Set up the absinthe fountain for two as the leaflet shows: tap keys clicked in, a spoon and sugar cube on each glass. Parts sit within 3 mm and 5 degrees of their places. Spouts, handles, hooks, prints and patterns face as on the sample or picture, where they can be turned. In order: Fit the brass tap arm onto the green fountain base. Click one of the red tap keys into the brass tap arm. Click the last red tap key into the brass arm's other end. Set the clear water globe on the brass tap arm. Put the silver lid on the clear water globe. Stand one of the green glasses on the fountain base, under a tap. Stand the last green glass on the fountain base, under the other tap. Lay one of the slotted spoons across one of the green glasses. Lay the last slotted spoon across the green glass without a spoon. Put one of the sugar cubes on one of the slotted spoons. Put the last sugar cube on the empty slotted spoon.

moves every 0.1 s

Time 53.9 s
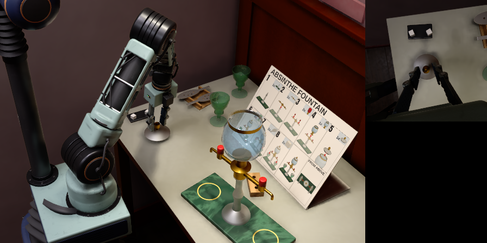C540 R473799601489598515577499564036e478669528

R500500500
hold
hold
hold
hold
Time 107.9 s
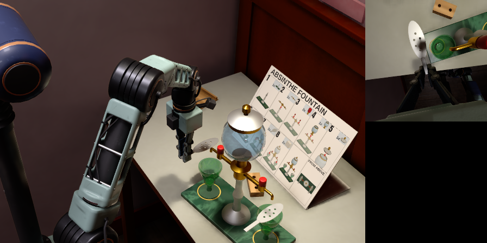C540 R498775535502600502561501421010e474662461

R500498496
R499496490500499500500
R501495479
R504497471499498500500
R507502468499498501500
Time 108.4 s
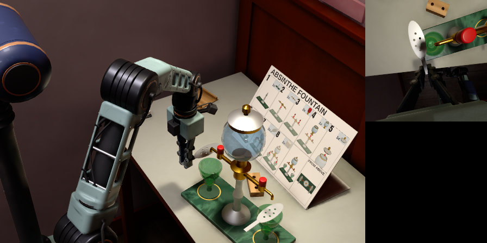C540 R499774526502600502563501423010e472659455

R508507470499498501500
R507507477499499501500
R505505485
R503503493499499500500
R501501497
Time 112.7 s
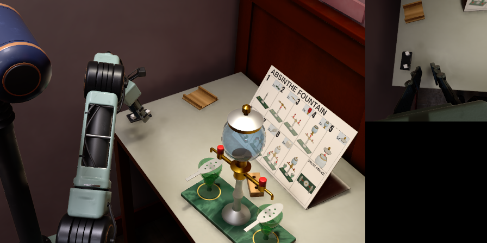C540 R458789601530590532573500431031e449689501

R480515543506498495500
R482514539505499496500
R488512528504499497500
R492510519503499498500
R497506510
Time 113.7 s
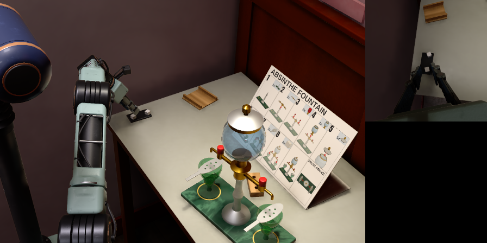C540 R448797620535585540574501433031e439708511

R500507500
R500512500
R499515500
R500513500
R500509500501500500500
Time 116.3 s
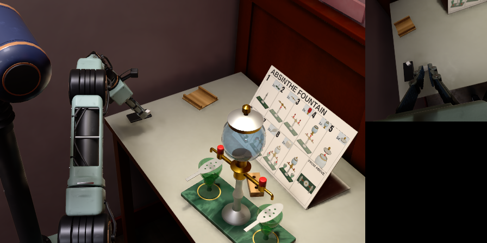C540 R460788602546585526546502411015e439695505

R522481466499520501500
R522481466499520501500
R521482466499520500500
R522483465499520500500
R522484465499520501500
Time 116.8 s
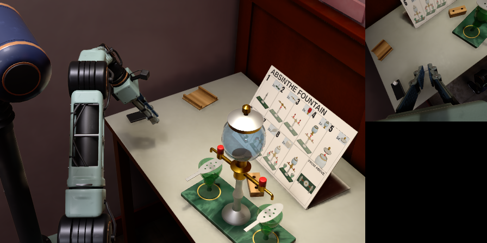C540 R472778584551586508511502401015e442685498

R524485466499520501500
R524486466499519500500
R525488465499519500500
R526490465500519500500
R528493464499520500500
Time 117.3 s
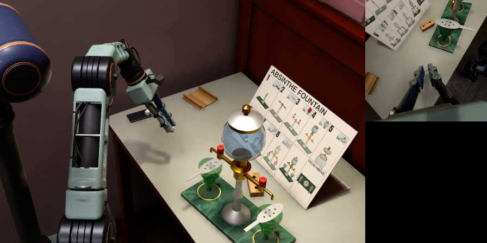C540 R486772565549586489476502403015e446678492

R527495464499519500500
R529497464499519500500
R530498463499519499500
R532500463499520499500
R531501464499519499500
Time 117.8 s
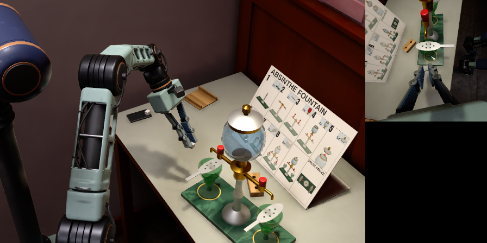C540 R502771545543586471442501418015e453675489

R531502464499518499500
R528502467499517499500
R522502476499513499500
R515502484499508500500
R508501491500504500500
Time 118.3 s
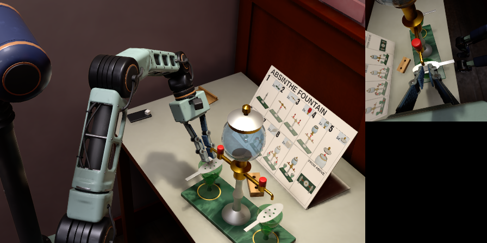C540 R515772532535585461425500434015e459674487

R503500496500502500500e505499498
R501500499e504500499
hold
hold
hold
R500502500500500499500
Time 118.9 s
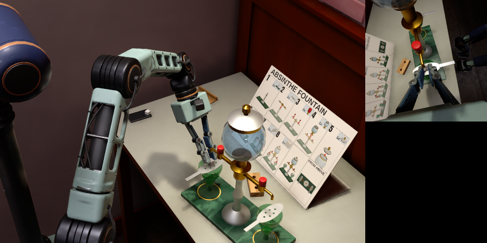C540 R515772532535585460424501435015e460674487

R499503501
R499504501
R500504501
R500503500
R500502500
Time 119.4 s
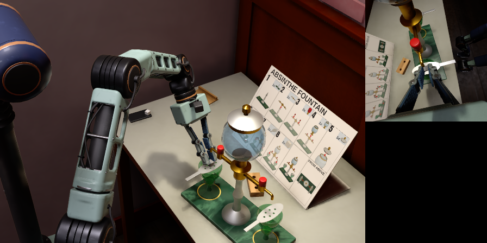C540 R515774532535585460424501435015e460675488

R500502500
R500502500501500500512
hold
hold
hold
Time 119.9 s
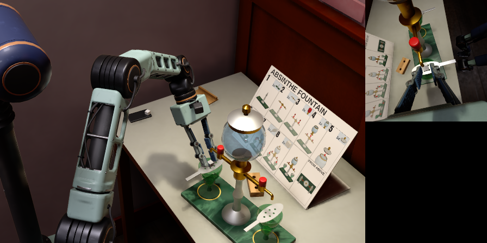C540 R515775532535585461424502435027e460675487

hold
hold
R497496504
R493492509
R488492516500497500500
R486495521499493500500
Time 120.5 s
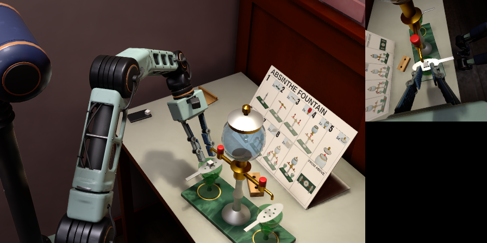C540 R512772536536585462425502434027e459675488

R483500527499488499500
R481504532500483500500
R481507533500481500500
R483508532500481500500
R483509533500481500500
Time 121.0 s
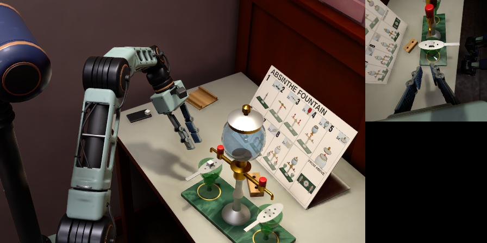C540 R503774550545585471445501417027e453679493

R483509532501481500504
R482510532501481500500
R483509532500481500500
R483509533500481500500
R483510533500481500500
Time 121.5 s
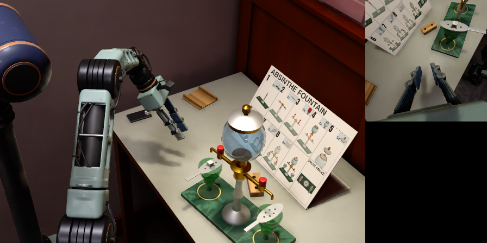C540 R492779569553584491481501402031e449683497

R483510533501481500500
R482510533501481500500
R483509534501481500500
R483510534500481500500
R483510534500481500500
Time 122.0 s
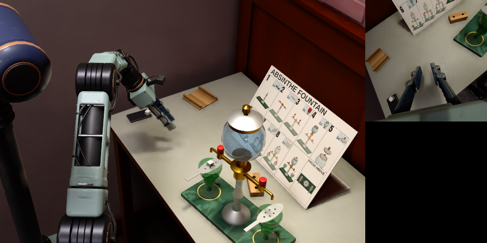C540 R483784587553584509516501401031e446689501

R482509534500481500500
R482508534501481501500
R483509533501481501500
R483509533501481500500
R483509533500481500500
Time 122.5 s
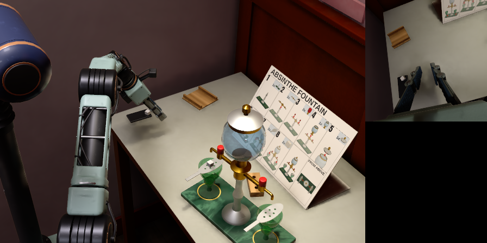C540 R473789605546584527549501413031e446696506

R482509533500481500500
R483509533501481500500
R484509532501481500500
R485509529501483500500
R488509522500487500500
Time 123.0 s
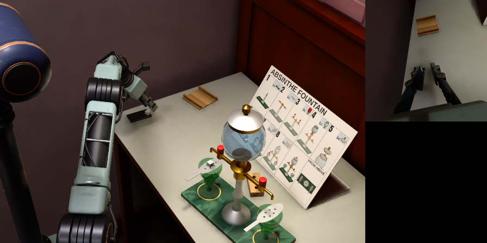C540 R464794622535584541575500434031e447707511

R491508515500491500500
R496506508501495501500
R499503504
R500502501
hold
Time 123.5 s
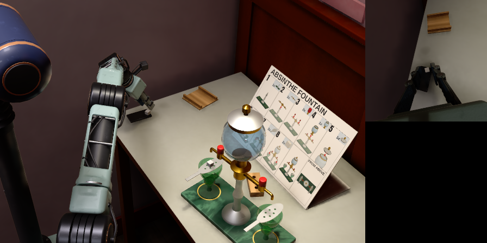C540 R461797627531584544581501441031e448711512

hold
hold
R500503500
R499508500
R499513500499500499500
R500515500e501511503
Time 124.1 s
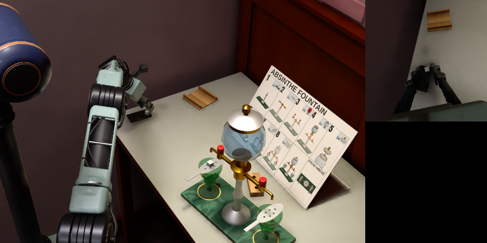C540 R461800627531584544581500441031e447713513

R500513500
R500509500
hold
R500502500
hold
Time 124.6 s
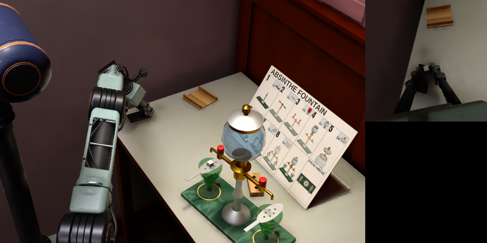C540 R461804627532584544581500441031e448716514

R500500500500501500482
hold
R500500500500500500500
hold
R500500500500500500496
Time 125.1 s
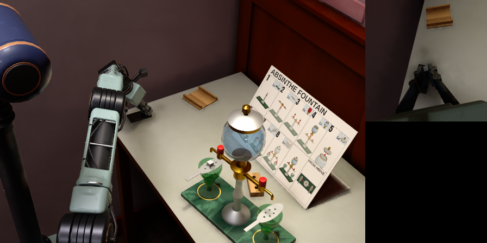C540 R461804627532584543581500441015e448716514

hold
hold
hold
R500494500
R501485499
R505472497500499501500
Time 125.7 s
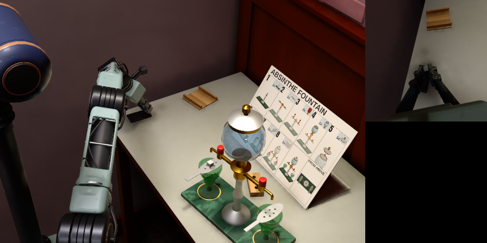C540 R461800626532584544581500441015e448714513

R511463494499497501500
R522460487498495501500
R530462482497494502500
R537466478496492503500
R540472475496491502500
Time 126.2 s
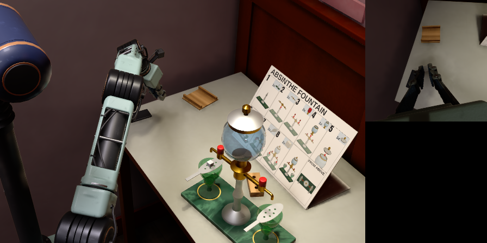C540 R476780618525587543587500451015e460697505

R542477473496491502500
R542479472496491502500
R544482471496490502500
R544484470495490502500
R545486470495490502500e536495475
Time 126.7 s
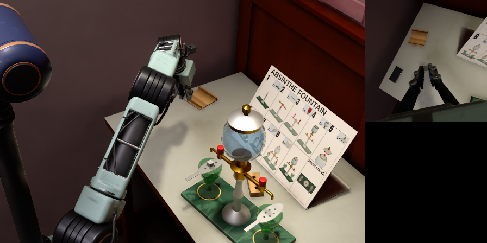C540 R500769602514590540594500467015e479686491

R544488470496490502500e534498475
R544490468496490501500e530499476
R543490467496490501500
R543491467496489501500
R542493466495489501500
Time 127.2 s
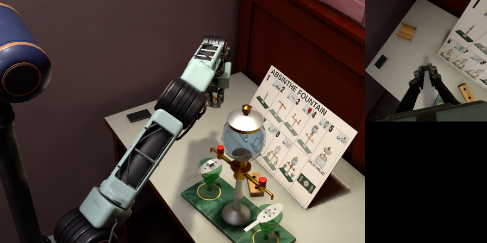C540 R524764585505593535599500487015e496686478

R542494465495490500500
R542494464496490500500
R542495463496489500500
R540496462496489500500
R538497462496489500500
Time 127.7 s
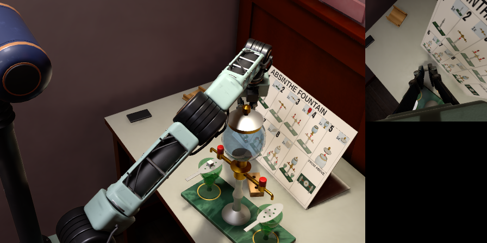C540 R547761565499596529600499507015e507689468

R538497460497489499500
R537499459497489499500
R535499458497490500500
R534500456497489500500e516510482
R532501455497489499500e515509481
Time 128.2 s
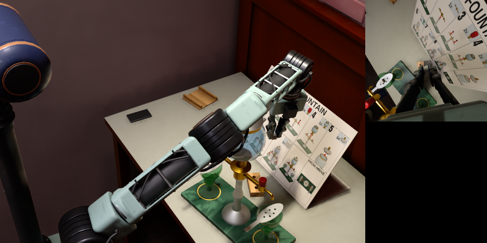C540 R567761543494597523596499527015e515693459

R531502454497489499500
R528504453498489499500
R527504451499489499500
R524504450499489500500
R522506450499489500500
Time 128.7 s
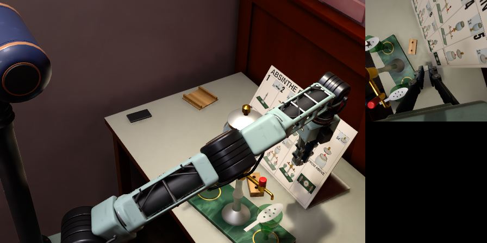C540 R582763517491598519588499547015e521696447

R519507449500489500500
R513508447501489501500
R507509447502490502500
R497510450504491503500
R485510456506491505500e497497453
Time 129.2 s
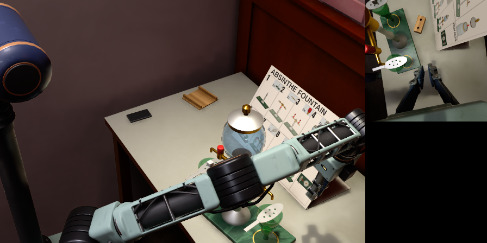C540 R586768489484596522578499563015e524695428

R470510466508493507500
R459510477510496509500
R452508489511499510500
R453505499510501509500
R463503504507501507500
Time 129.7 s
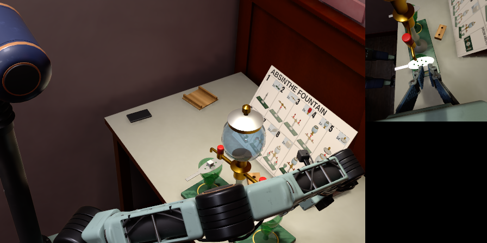C540 R563772480469588537575499566015e518691404

R475501505505501505500
R486501503
R494500502501500502500
R498500501
hold
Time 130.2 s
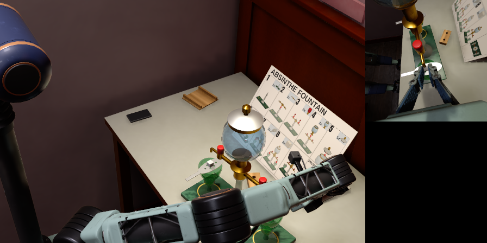C540 R558773481466585540576500565015e516690400

hold
hold
R501501501501501500500
R501503501
R501504501500501501500
R500504500
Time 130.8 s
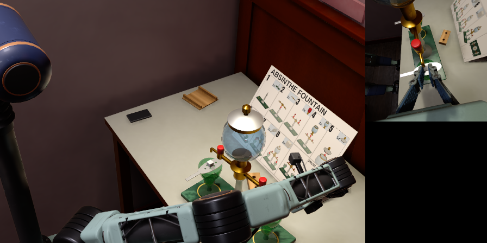C540 R558774482466585541577500564015e516691400

hold
R500501500
R500501500
R500502500500500500512
hold
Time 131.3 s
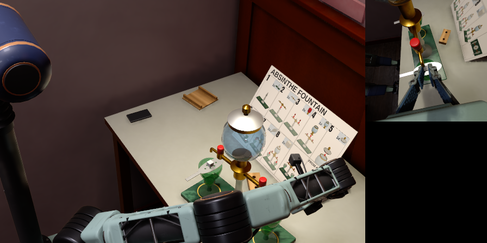C540 R558775482466585541577500564016e516691400

hold
hold
hold
hold
R503497497
R505494493
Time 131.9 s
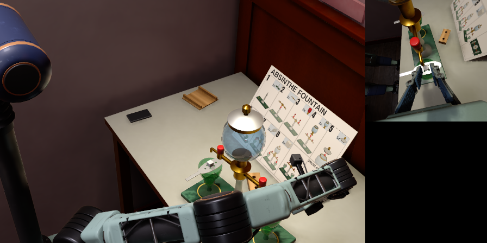C540 R559774481466585541577500564027e516691400

R508491487
R509489480500500500533
R506488470
R503488463
R501488464
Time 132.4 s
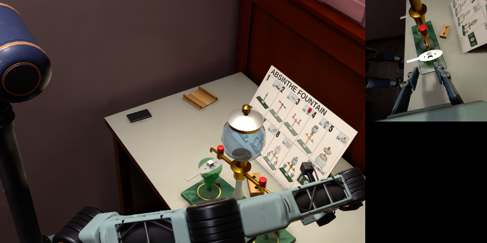C540 R562768466466585541577500564055e513690395

R500489469500500500500
R500493478e493500488
R500496486
R500498493
R500499497
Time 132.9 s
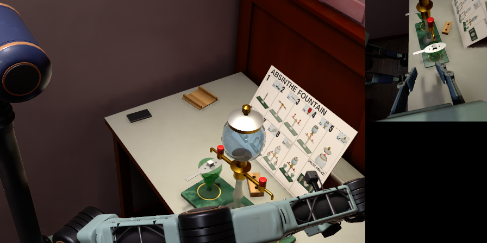C540 R563765457466585541577500564060e509689389

hold
hold
hold
hold
hold
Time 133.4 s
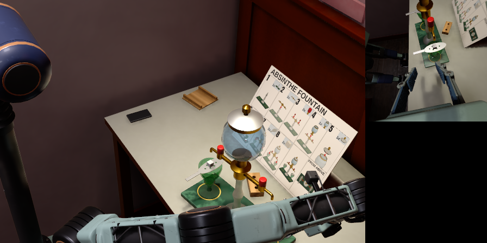C540 R563765457466585541577500564060e510689390

hold
hold
hold
hold
hold
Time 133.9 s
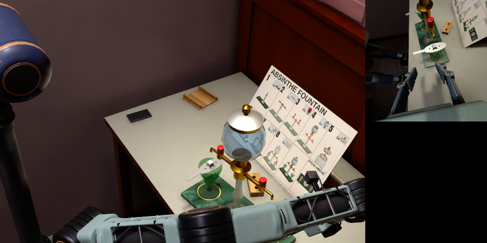C540 R563765457466585541577500564060e510689390

done
